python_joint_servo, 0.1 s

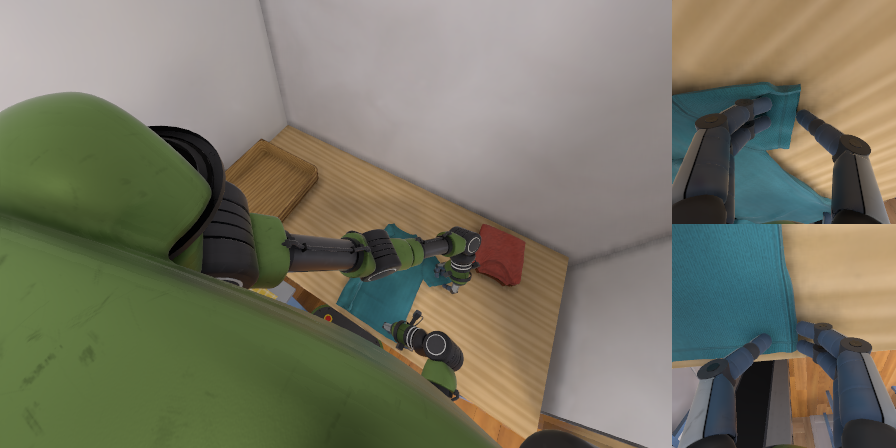R joints -8 -38 120 40 -78 91, 210 -133 19, 0 0 -100, -1 -100 0, 27, tips 0 -23 146, 12 22 147, -12 21 147. L joints -39 38 35 41 -80 76, 480 -196 18, 0 0 -100, -69 -73 0, 27, tips 0 23 146, 12 -22 146, -12 -22 147. Torso joints 706. Base. Camera 85 33 892, 38 25 -89, 55 -84 0
right.servo_j([-0.145, -0.669, 2.090, 0.706, -1.361, 1.590])
right.gripper.move(0.027)
right.move_thumb(0.000, -0.023, 0.146)
right.move_index(0.012, 0.022, 0.147)
right.move_middle(-0.012, 0.021, 0.147)
left.servo_j([-0.683, 0.663, 0.618, 0.712, -1.396, 1.329])
left.gripper.move(0.027)
left.move_thumb(0.000, 0.023, 0.146)
left.move_index(0.012, -0.022, 0.146)
left.move_middle(-0.012, -0.022, 0.147)
torso.move(0.706)
base.move(0.000, 0.000, 0.000)

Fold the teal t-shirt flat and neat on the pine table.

right.servo_j([-0.144, -0.668, 2.088, 0.705, -1.361, 1.589])
right.move_index(0.012, 0.021, 0.147)
left.servo_j([-0.683, 0.675, 0.587, 0.714, -1.383, 1.316])
left.move_thumb(0.000, 0.022, 0.145)
